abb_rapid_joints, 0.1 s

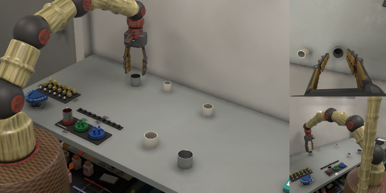R joints -4 42 27 47 0 63 -10, 796 51 79, -1 0 -100, -23 97 0, 64. Torso joints 225. Base. Camera -763 -1096 1063, 71 50 -50, 58 -82 0
MoveAbsJ [-3.8,42.3,27.4,47.0,-0.1,63.3,-9.6], vmax, fine, tool0;
g_MoveTo 63.7;
Set_torso [224.7];
Set_base [0.0,0.0,0.0];

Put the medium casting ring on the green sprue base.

MoveAbsJ [-3.8,42.5,27.4,46.9,-0.1,63.3,-9.6], vmax, fine, tool0;
Set_base [0.2,0.0,0.0];
